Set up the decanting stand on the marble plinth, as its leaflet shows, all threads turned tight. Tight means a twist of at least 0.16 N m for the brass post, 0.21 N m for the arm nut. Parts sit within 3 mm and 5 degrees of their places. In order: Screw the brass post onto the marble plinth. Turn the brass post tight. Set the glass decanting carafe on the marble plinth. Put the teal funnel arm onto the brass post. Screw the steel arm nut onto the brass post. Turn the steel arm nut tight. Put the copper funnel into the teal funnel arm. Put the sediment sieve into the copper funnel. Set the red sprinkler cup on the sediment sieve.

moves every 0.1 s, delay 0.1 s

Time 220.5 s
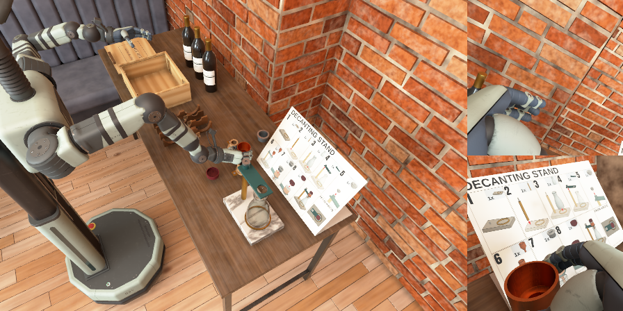C551 R505744452542553574587500451050t513510604i520572606m505572605r492536547e434655420 L401673540582518446445501417081t513510603i518411604m503411605r489410602e279680537

R490478486500504500500
R486468481500505499500
R482460476500507499500e491461491
R481456473500508500500e487458489
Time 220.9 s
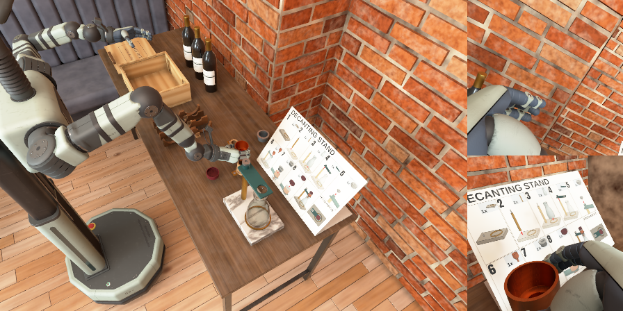C551 R501733446546553571584499446050t513510604i520572606m505572605r492536547e432642417 L401673540582518446445501417081t513510603i518411604m503411605r489410602e279680537

R480454472500508500500
R480455472500508499500
R480455472500508499500
R481456470500508500500
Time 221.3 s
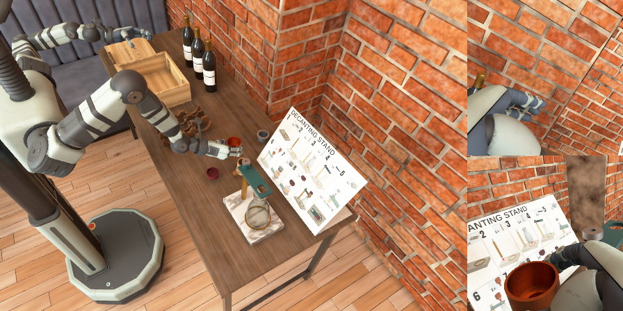C551 R494717437553553566578499438050t513510604i520572606m505572605r492536547e427628412 L401673540582518446445501417081t513510603i518411604m503411605r489410602e279680537

R484461464500508500500
R487468456500509499500
R492481449500509499500
R499491446500509500500
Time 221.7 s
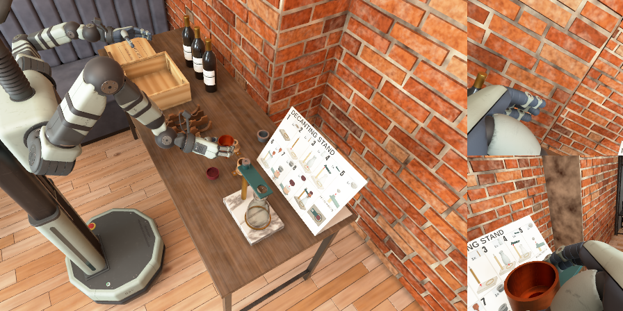C551 R487701422561553559570498429050t513510604i520572606m505572605r492536547e418614403 L401672540582518446445502417081t513510603i518411604m503411605r489410602e279680537

R508497445500508500500
R515499446500508500500
R523499450500508500500
R530498455500508500500
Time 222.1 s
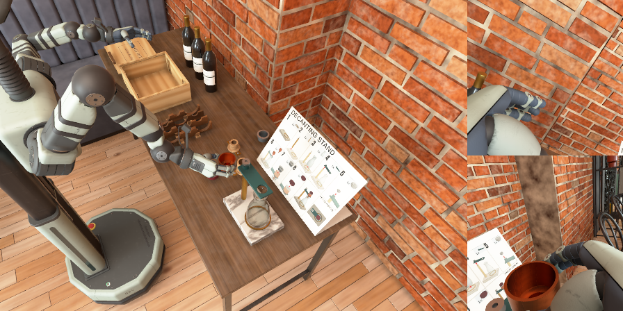C551 R492699397568553550560498420050t513510604i520572606m505572605r492536547e419611384 L401672540582518446445502417081t513510603i518411604m503411605r489410602e279679537

R532498461500507499500e509509483
R529498468500506499500e510509490
R521499478499505500500e508508494
R513498486e505505496
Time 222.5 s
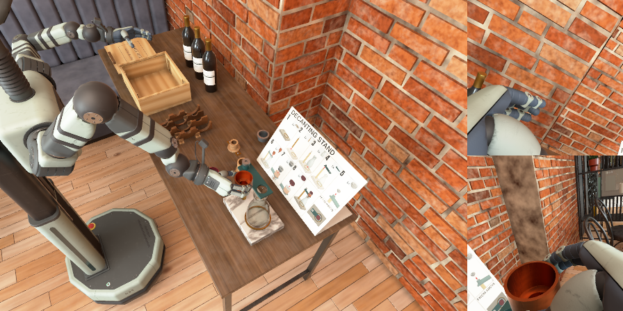C551 R504698384573552544553498415050t513510604i520572606m505572605r492536547e422614378 L401672540582518446445502417081t513510603i518411604m503411605r489410602e279679537

R505499493500502500500
hold
hold
hold
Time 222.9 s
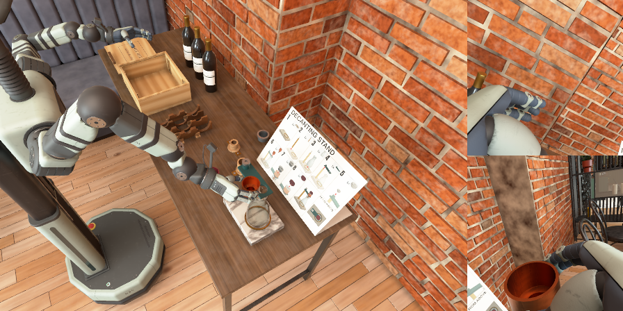C551 R508699380574553541550497414050t513510604i520572606m505572605r492536547e423615377 L401672540582518446445502417081t513510603i518411604m503411605r489410602e279679537

R499499499
hold
R501499502
R506500507
R513502515
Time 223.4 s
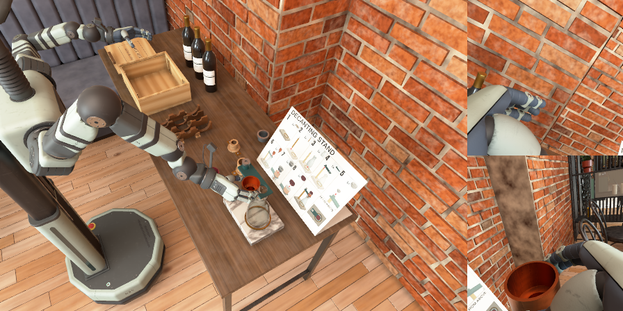C551 R509698381574553541550497414050t513510604i520572606m505572605r492536547e424616379 L401672540582518446445502417081t513510603i518411604m503411605r489410602e279679537

R519504522
R521509526
R520515523
R513521516
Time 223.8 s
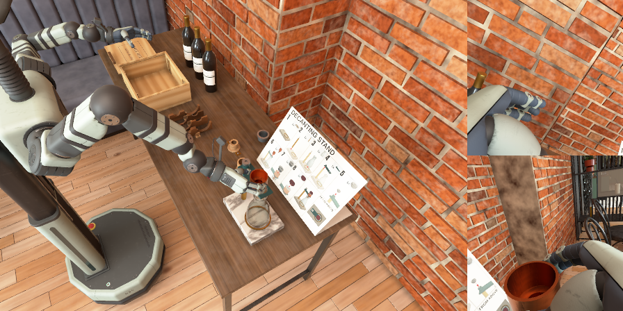C551 R516701389574553541550497413050t513510604i520572606m505572605r492536547e428620384 L401672540582518446445501416081t513510603i518411604m503411605r489410602e279679537

R505524506
R500522500501499499500
R499516498
R499509499
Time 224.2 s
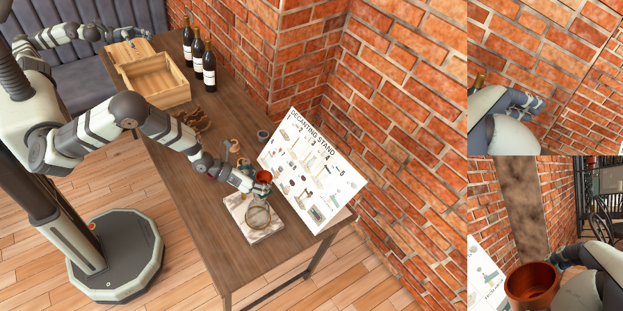C551 R519710393574553541550497414050t513510604i520572606m505572605r492536547e434629389 L401673540582518446445501416081t513510603i518411604m503411605r489410602e279680537

hold
R499503501500500501500t499514499i500493500
hold
hold
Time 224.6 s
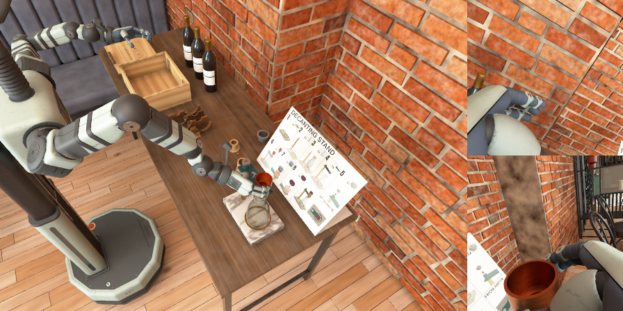C551 R519712393575552542550497414050t514510604i520573606m506573605r492536547e435630389 L401672540582518446445502417081t513510603i518411604m503411605r489410602e279679537

hold
R498505501499500500500
R498506502
R499508502
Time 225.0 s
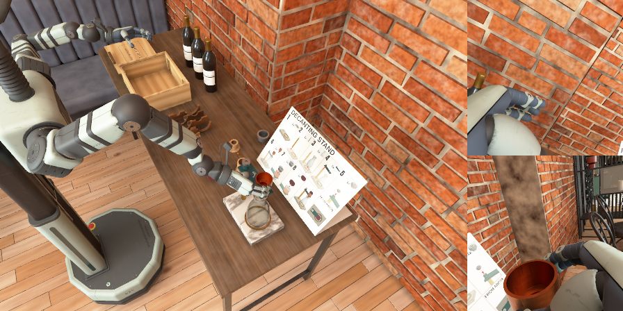C551 R519712393575552541550496414050t514510605i521573606m506573605r492536547e435631390 L401672540582518446445502417081t513510603i518411604m503411605r489410602e279679537

R500499500t497513498i499491500m499490499
R499499500
hold
R498499499500500499500t502514498i499493499
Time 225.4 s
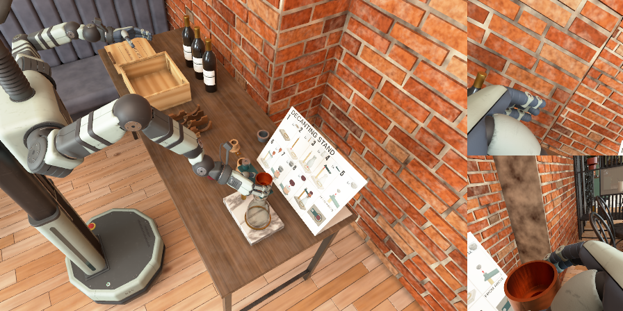C551 R519713394575552541550496414050t510510605i520572606m506573605r492536547e435631390 L401673540582518446445501416081t513510603i518411604m503411605r489410602e279679537

hold
Rt504515499
R498499500501500500500
R498501500504500500500
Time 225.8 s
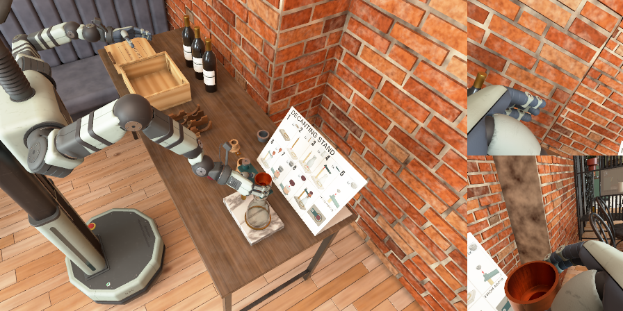C551 R519713393575552541550495414050t510509604i520572605m505572605r492536547e435631390 L401672540582518446445502416081t513510603i518411604m503411605r489410602e279680537

R499503500506499500500
R499505500507499499500t504514498
R498505500506500499500
R498505501
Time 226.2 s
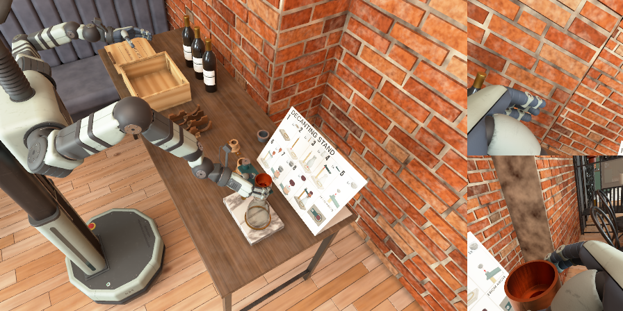C551 R519714393576548545550502414050t512510605i520573605m505573605r492536547e436632387 L401672540582518446445502417081t513510603i518411604m503411605r489410602e279679537

R498505501
R498505502
R498504502
R499499500500500500500
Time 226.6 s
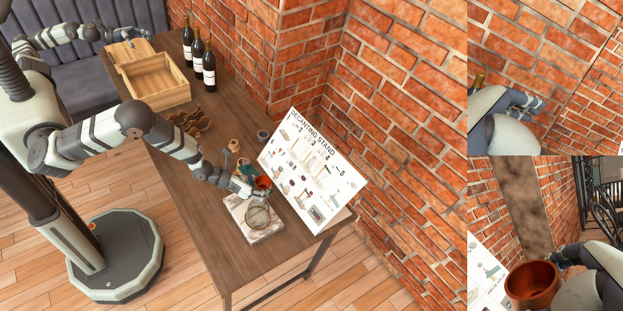C551 R519715393576547545550503413050t513511604i520573605m506573605r492536547e437633387 L401672540582518446445502417081t513510603i518411604m503411605r489410602e279679537

R498498500
hold
hold
hold
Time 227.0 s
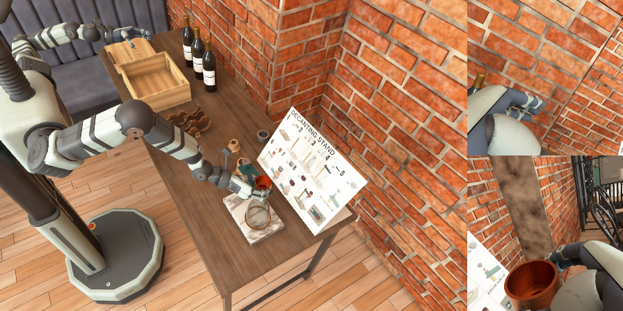C551 R519715393576547545550502413050t513511604i520573605m506573605r492536547e437633387 L401672540582518446445502417081t513510603i518411604m503411605r489410602e279679537

R498499501
R498499501501499501500
R498500502
R498502502
R497503502
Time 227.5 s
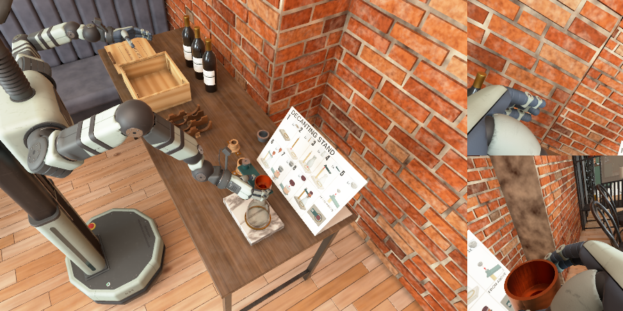C551 R519716393575547546550503414050t513511604i520573605m506573605r492536547e437633387 L401672540582518446445502417081t513510603i518411604m503411605r489410602e279679537

R497504502
hold
R499499500500500500500
R498498501
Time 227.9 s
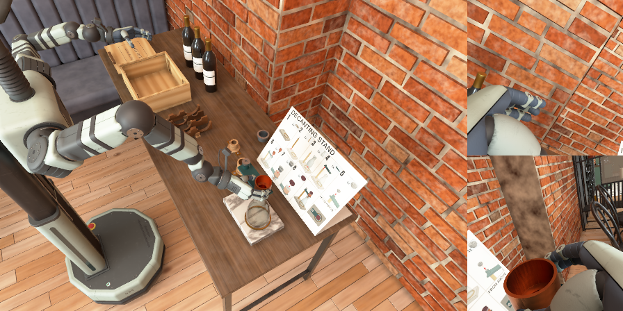C551 R519716393576547545550503414050t514511604i521574605m506574605r492536547e437633387 L401672540582518446445502417081t513510603i518411604m503411605r489410602e279679537

R498499501
hold
hold
hold
R498500501501500501500
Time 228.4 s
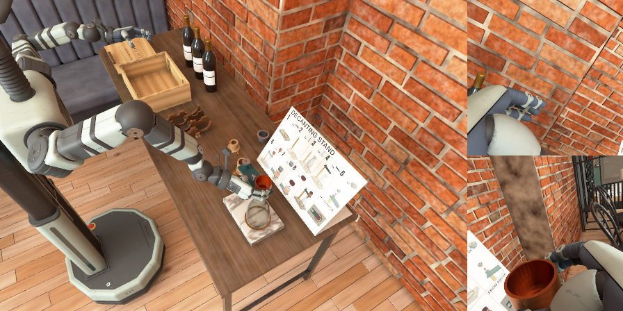C551 R519716393576547545550502414050t513511604i520574605m506574605r492536547e437633387 L401672540582518446445502417081t513510603i518411604m503411605r489410602e279679537

R498501502
R498502502
R498503502
R498504502
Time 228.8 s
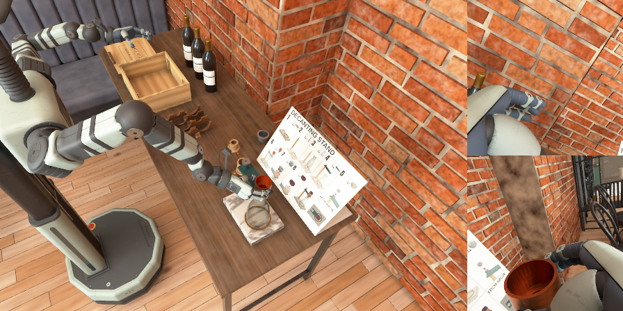C551 R519716393576547545550503413050t513511604i521574605m506574605r492536547e437633387 L401672540582518446445502417081t513510603i518411604m503411605r489410602e279679537

R498504502
hold
hold
R499499500500500500500
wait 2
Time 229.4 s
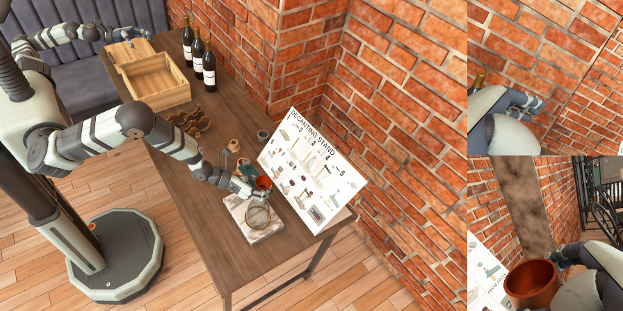C551 R519716393576547545550502413050t514511604i521574605m506574605r492536547e437633387 L401672540582518446445502417081t513510603i518411604m503411605r489410602e279679537

R499500500
hold
R499499499500500500500
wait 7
Rt501512499m499491499
R498501500t500505500i500496501m500496500
R498504502502499501500t501500500i500501500m501500500
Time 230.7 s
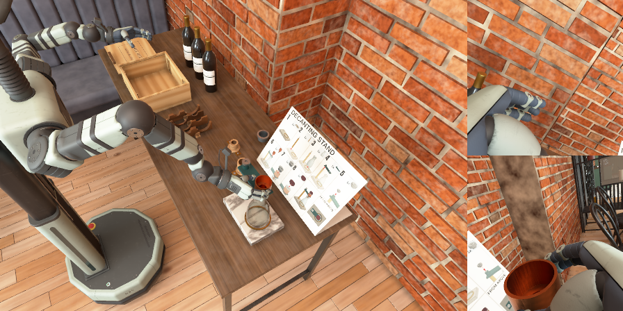C551 R519716393576547545550502413050t513510604i520573605m505573605r492536547e437633387 L401672540582518446445502417081t513510603i518411604m503411605r489410602e279679537

Rt500499500m500501500
R498503502
Rt499498500i499500500m499500500
Rt500498500i500501500m500501500
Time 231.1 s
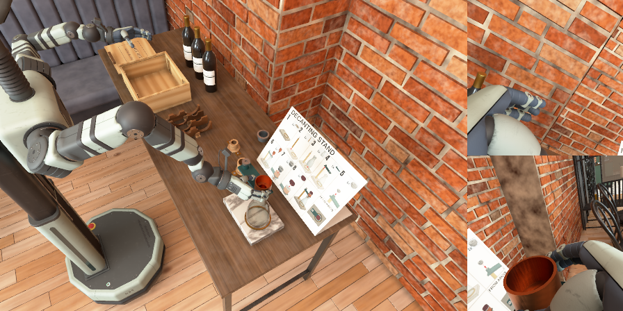C551 R519717393575547546551503414054t514510604i521576605m506576605r492536547e437634386 L401672540582518446445502417081t513510603i518411604m503411605r489410602e279679537

Rt500493500i500504500m500504500r500499501
Rt500489500i499507500m500508500r500499504
Rt499488500i499510500m499511500r500498505
Ri499505500m500507500r500498505
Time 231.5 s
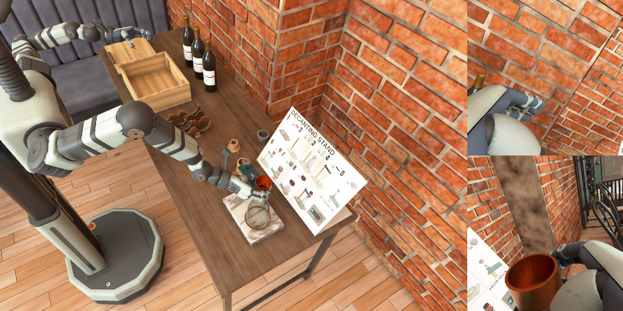C551 R519717394575547546551504414065t513503605i520581605m506581605r492535548e437634387 L401672540582518446445502417081t513510603i518411604m503411605r489410602e279679537

Ri500500501m500501500r500499505
Rt500499500i500496501m500497500
Rm500496500
R499499498
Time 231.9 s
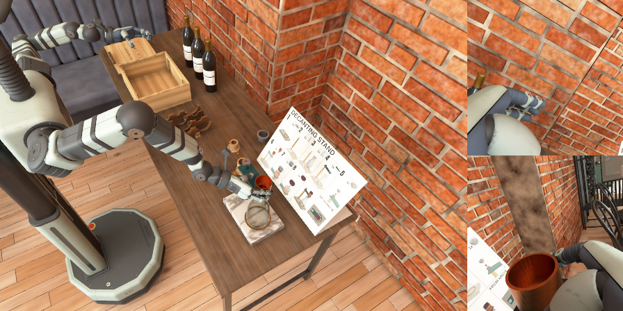C551 R519717394575547546551504414078t512495604i520584606m505586605r492533554e437634387 L401672540582518446445502417081t513510603i518411604m503411605r489410602e279679537

R496497497
R493494495
R486487490
R479481486
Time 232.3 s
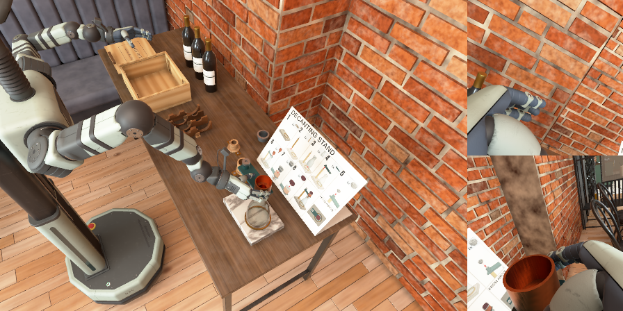C551 R517715393575547546551504414076t512495605i520584606m505584605r492533555e435630385 L401673540582518446445501417081t513510603i518411604m503411605r489410602e279679537

R478474486
R483470489500501500500
R490473493
R496481497
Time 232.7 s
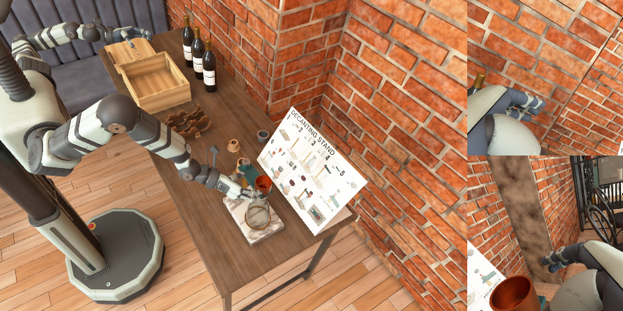C551 R510706388575547546550504414076t512495605i520584606m505584605r492533555e429622380 L401672540582518446445502417081t513510603i518411604m503411605r489410602e279680537

R500490499
hold
hold
hold
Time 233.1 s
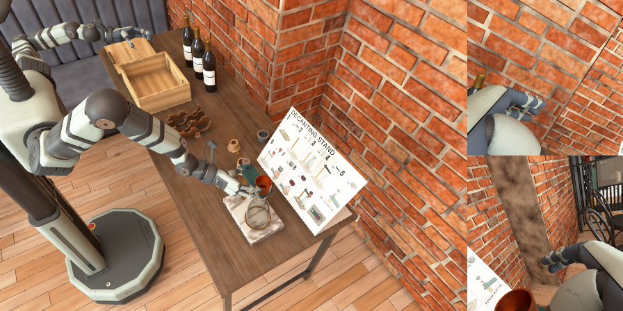C551 R509701388575547546550504414076t512495605i520584606m505584605r492533555e426618379 L401673540582518446445501417081t513510603i518411604m503411605r489410602e279679537

hold
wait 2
R499499500
hold
hold
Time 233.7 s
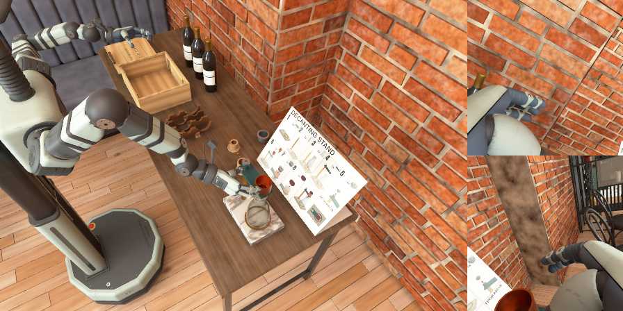C551 R509701388575547546550504414076t512495605i520584606m505584605r492533555e426618379 L401672540582518446445502417081t513510603i518411604m503411605r489410602e279679537

hold
B503503500
B511509500
R500500501 B521517501
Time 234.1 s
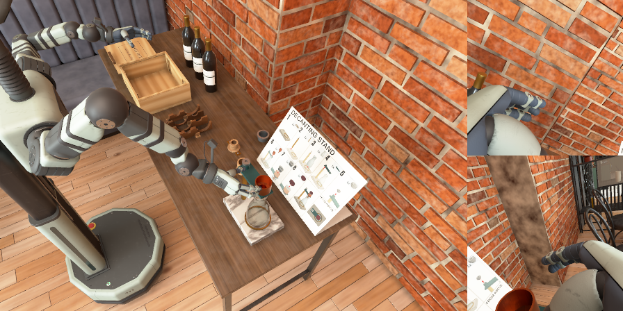C551 R509701388575547546550504414076t512495605i520584606m505584605r492533555e426618380 L401672540582518446445502417081t513510603i518411604m503411605r489410602e279679537

B531525501
B539533501
B545538501
B549541501
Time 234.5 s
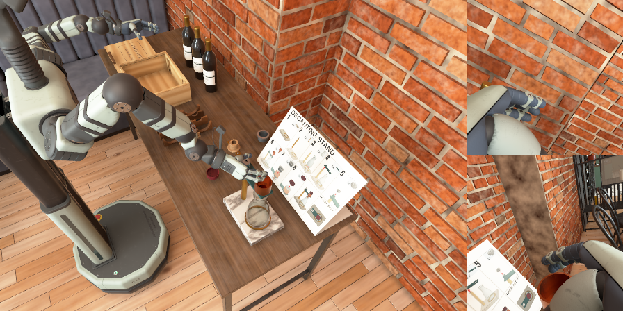C551 R516701406575547546551504414076t512495605i520584606m505584605r492533555e432618395 L407672557582518446445502416081t513510603i518411604m503411605r489410602e284679552

B551542501
B549541501
B546538501
B541534501
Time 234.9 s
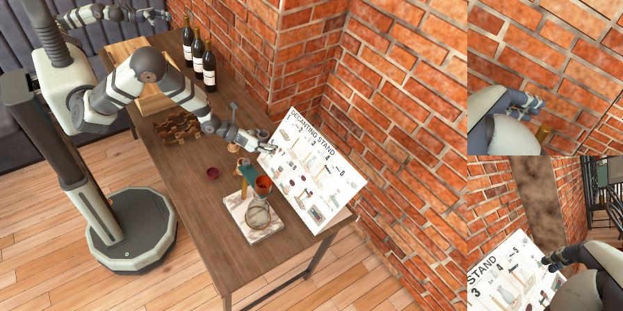C551 R525701433575547546551503414076t512495605i520584606m505584605r492533555e441618420 L416673584583518447445501416081t513510603i518411604m503411605r489410602e293679577

B534528501
B525521501
B515512500
hold
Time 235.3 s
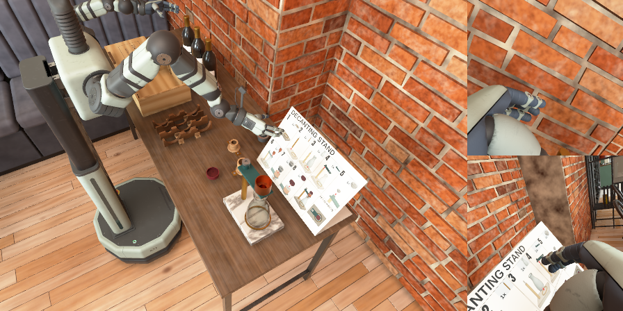C551 R531701450575547546551503414076t512495605i520584606m505584605r492533555e448618438 L422673601583518447446501416081t513510603i518411604m503411605r489410602e299680595

hold
hold
hold
hold
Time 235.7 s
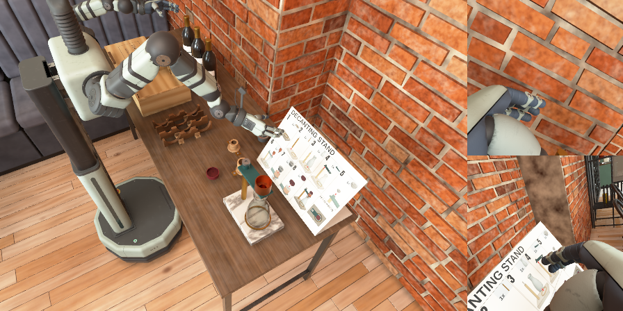C551 R531701448575547547551504414076t512495605i520584606m505584605r492533555e448618440 L421672599583518447446502416081t513510603i518411604m503411605r489410602e300680596

hold
hold
hold
hold
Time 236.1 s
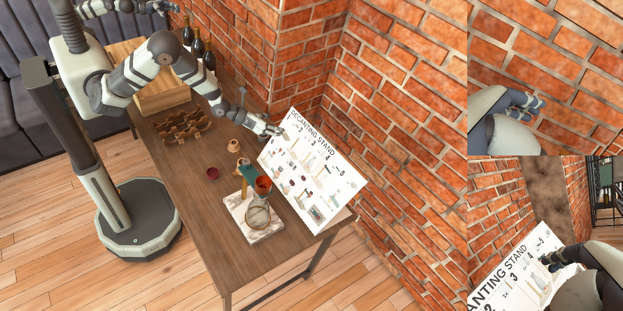C551 R531701450575547546551504414076t512495605i520584606m505584605r492533555e448618440 L422673601583518447446501416081t513510603i518411604m503411605r489410602e300679596

hold
R495500502500500501500
R489500506499499502500
R477499511497498503500
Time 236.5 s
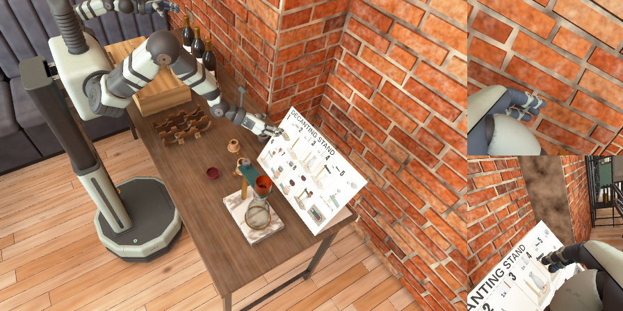C551 R530701450575548546551504414076t512495605i520584606m505584605r492533555e448618440 L422672600583518447446502416081t513510603i518411604m503411605r489410602e300679596

R467498517496498505500
R460498527496497507500
R459499537495496508500
R467499549494495509500
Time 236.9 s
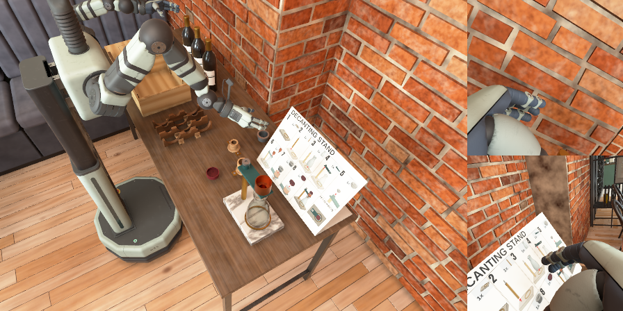C551 R515701459568556547554503416076t512495605i520584606m505584605r492533555e443613446 L422672600583518447446502416081t513510603i518411604m503411605r489410602e300679596

R479501556493495509500
R492511556493496509500
R502524551492495510500
R511539536492495510500
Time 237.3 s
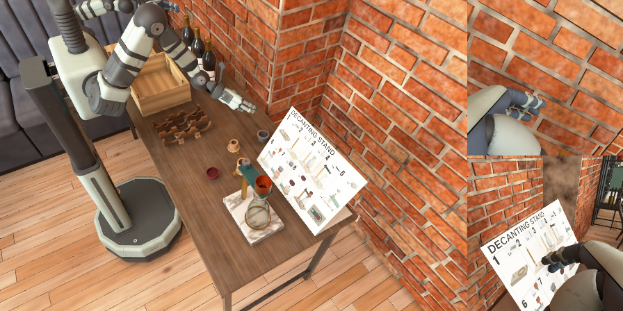C551 R508706484555571543561501420076t512495605i520584606m505584605r492533555e438614467 L422673601583518447446501416081t513510603i518411604m503411605r489410602e300679596

R518550520493495509500
R522556510493495508500
R523556507493495508500
R521556507493495508500
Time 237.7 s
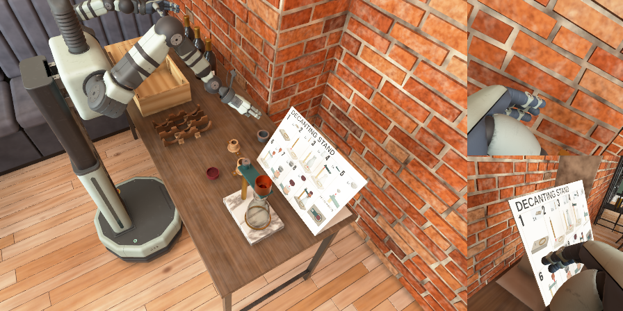C551 R515726490544581539565501424076t512495605i520584606m505584605r492533555e446626474 L422673600583518447446501416081t513510603i518411604m503411605r489410602e300679596

R520554507494495507500
R518547505494496506500
R515539504495497505500
R510526503497498503500
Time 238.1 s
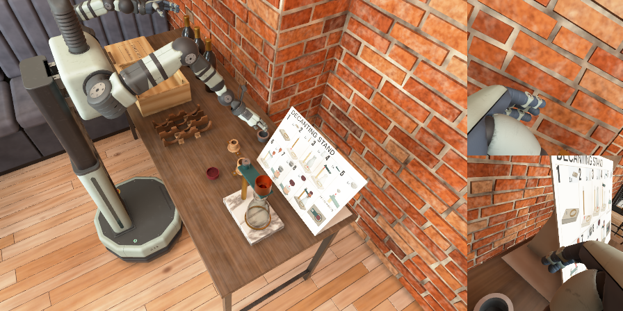C551 R522748493533588533570500428076t512495605i520584606m505584605r492533555e455645479 L422673601583518447446501416081t513510603i518411604m503411605r489410602e300680596

R505516501498498501500
R502507500499499500500
hold
hold
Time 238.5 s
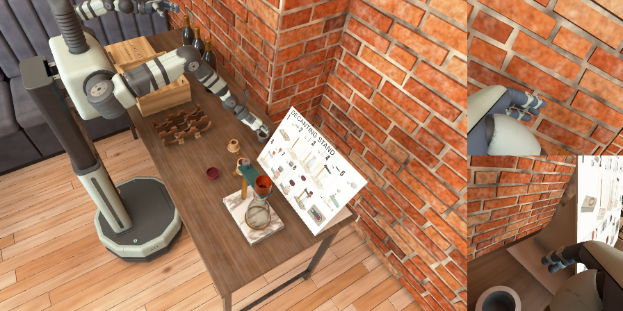C551 R525754494531590531571500430076t512495605i520584606m505584605r492533555e456654480 L422672600583518447446502416081t513510603i518411604m503411605r489410602e300680596

hold
R500505500
R501512502
R503523506
R506529509501500501500
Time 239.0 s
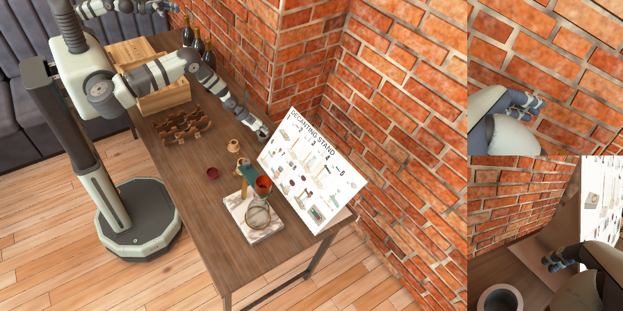C551 R525757494531590531571500430076t512495605i520584606m505584605r492533555e456657481 L422672600583518447446502416081t513510603i518411604m503411605r489410602e300679596

R506529509
R506523507
R505517505
R503511504
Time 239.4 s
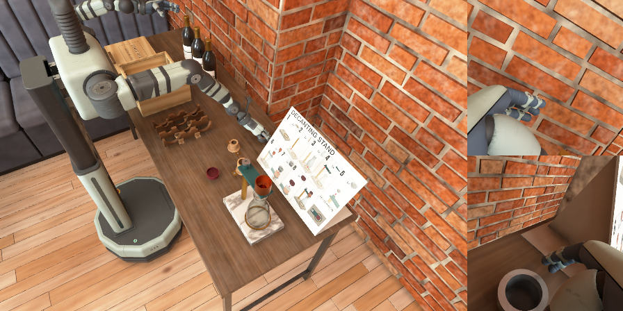C551 R527768498530590531571501430076t512495605i520584606m505584605r492533555e456670483 L422673601583518447446501416081t513510603i518411604m503411605r489410602e300679596

R501505501
R500501499
hold
hold
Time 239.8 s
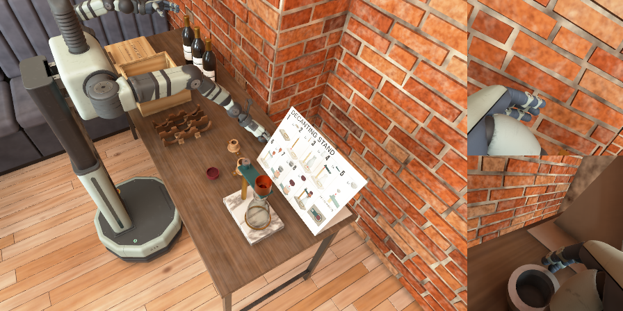C551 R529771499530590531571500430076t512495605i520584606m505584605r492533555e456675483 L422672600583518447446502416081t513510603i518411604m503411605r489410602e300680596

hold
hold
R500500498
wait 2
R500499499
hold
Rt500501500m500499500
Rt500505500i500497500m500496500
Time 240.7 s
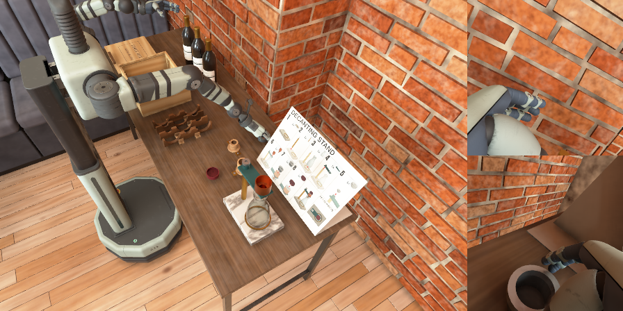C551 R529772499530590531571500430076t512495605i520584606m505584605r492533555e456675483 L422673600583518447446501416081t513510603i518411604m503411605r489410602e300680596

Rm500496500
Rt500504500i500497500m500495500
Rt500504500i500497500m500495500
Rt500504500m500495500
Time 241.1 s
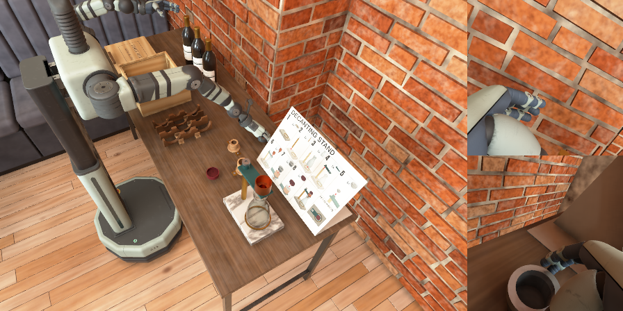C551 R529772499530590531571500430067t513500605i520580606m505579605r492533555e456675483 L422673600583518447446501416081t513510603i518411604m503411605r489410602e300680596

Rt500504500i500497500m500495500
Rt500504500m500495500
Rt500504500i500498500m500495500
Rt500504500i500498500m500495500
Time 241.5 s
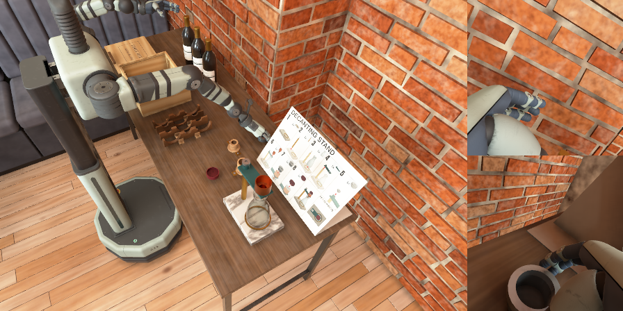C551 R529772499530590531571500430056t513506605i520576606m505572606r492533555e456675483 L422673600583518447446501416081t513510603i518411604m503411605r489410602e300680596

Rt500499500i500498500m500500499
Ri500498500
Ri500498500
Ri500497500
Rm500500501
Ri500498500
Ri500497500
hold
Rt500502500i500501500m500499500
Rt500507500i500500499m500497499r500501499
Rt500510500i500498500m500495499r500500497
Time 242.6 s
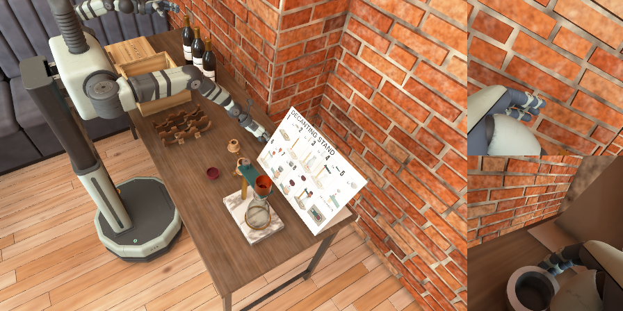C551 R529772499530590531571501430055t513504605i520572606m505572606r492533555e456675483 L422673601583518447446501416081t513510603i518411604m503411605r489410602e300680596

Rt500508500
R499498498t501508500i500495500m500494500r500500498
R499495498r500500498
R499489498r500500498
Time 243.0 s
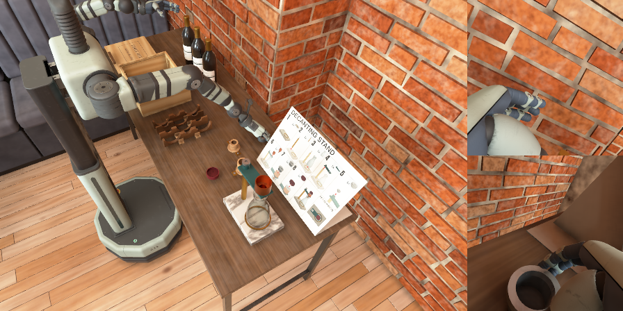C551 R529771499530590531571501430052t513506605i520571605m505571606r492534552e456674483 L422673601583518447446501416081t513510603i518411604m503411605r489410602e300680596

R500481498t500509500m500495499r500500498
R500475498
R499477498r500500498
R499483498
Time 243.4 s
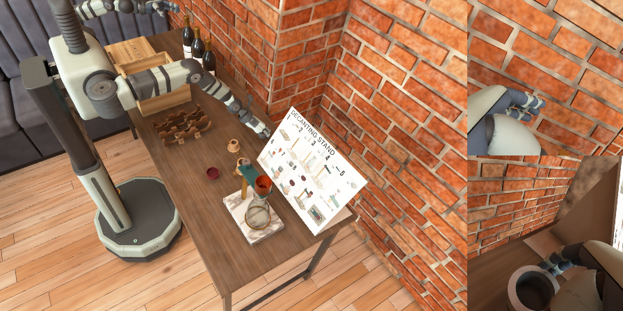C551 R529763499530590532571501430052t513506605i520571605m505571605r492534550e457668483 L422672600583518447446502416081t513510603i518411604m503411605r489410602e300680596

R499490498
Rr500501499
hold
R500500499
hold
